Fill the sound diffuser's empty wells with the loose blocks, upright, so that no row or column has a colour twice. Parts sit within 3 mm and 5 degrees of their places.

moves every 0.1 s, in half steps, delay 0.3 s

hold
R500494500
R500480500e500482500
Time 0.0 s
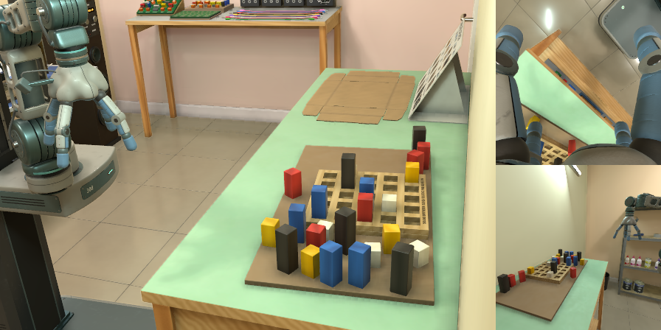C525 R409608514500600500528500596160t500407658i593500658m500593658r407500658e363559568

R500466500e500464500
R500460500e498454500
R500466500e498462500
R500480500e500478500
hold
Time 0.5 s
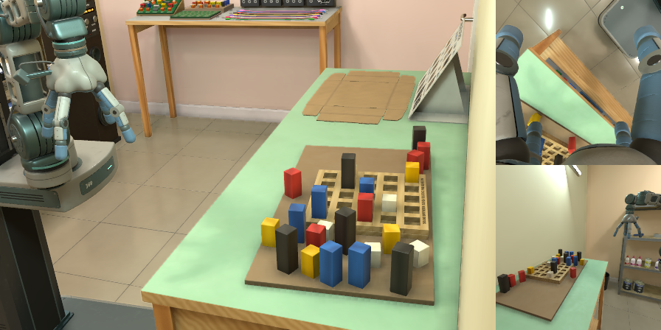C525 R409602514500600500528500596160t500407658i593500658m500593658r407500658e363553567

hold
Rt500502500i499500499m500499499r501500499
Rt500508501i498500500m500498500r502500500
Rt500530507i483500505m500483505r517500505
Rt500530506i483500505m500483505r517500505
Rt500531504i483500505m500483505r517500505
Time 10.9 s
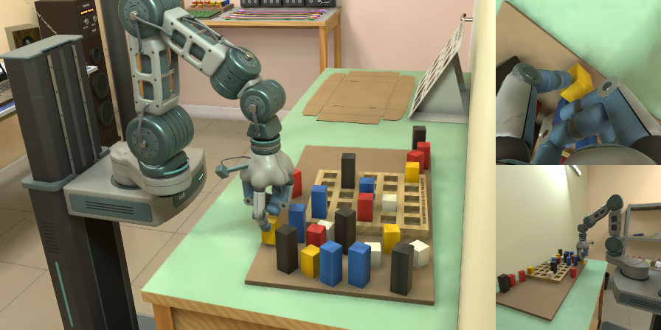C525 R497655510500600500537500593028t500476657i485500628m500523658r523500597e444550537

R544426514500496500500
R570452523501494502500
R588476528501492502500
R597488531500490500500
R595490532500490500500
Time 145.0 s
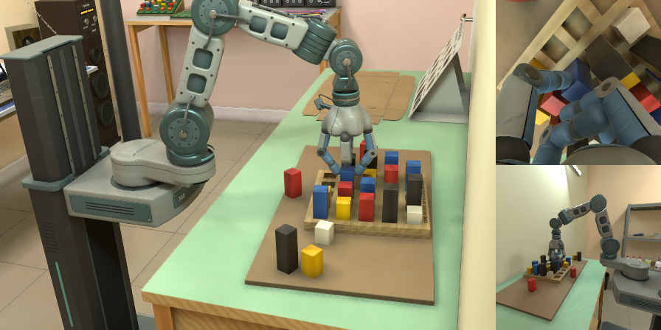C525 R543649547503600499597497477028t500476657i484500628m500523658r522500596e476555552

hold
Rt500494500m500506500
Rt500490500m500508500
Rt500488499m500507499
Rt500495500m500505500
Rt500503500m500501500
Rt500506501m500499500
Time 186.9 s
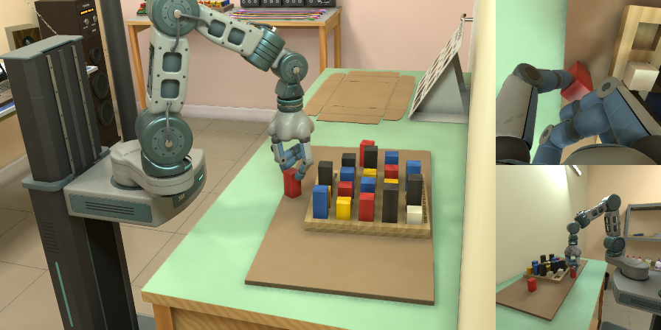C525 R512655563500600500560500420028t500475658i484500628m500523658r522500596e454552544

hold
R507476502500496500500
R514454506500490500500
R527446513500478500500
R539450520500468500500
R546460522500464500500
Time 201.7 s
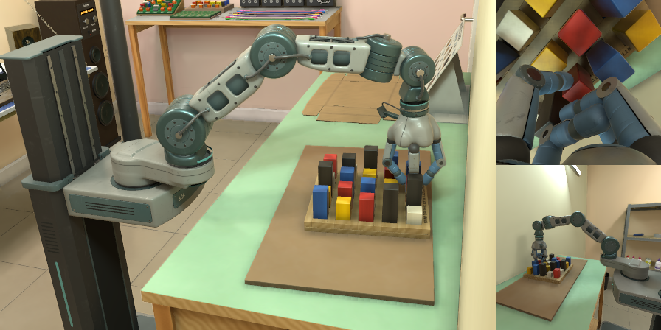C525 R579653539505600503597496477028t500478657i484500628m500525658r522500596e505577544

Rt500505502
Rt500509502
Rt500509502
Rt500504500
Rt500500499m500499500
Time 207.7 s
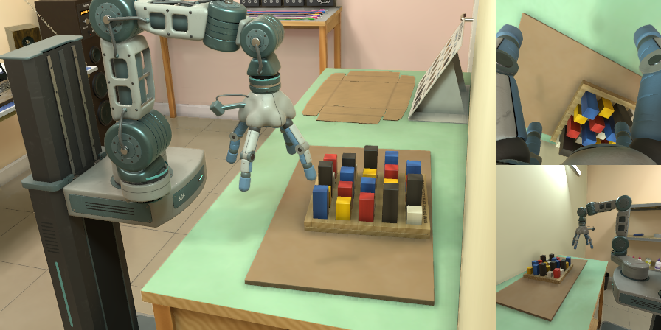C525 R498627513500600500554500584160t500406657i593500657m500594658r407500657e430551534

hold
hold
hold
hold
hold
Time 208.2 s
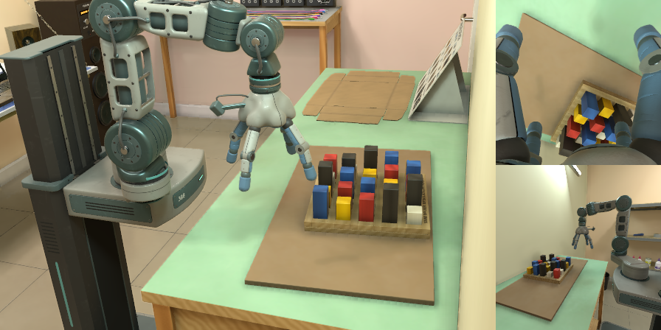C525 R498627513500600500554500584160t500406657i593500657m500594658r407500657e430551534

done
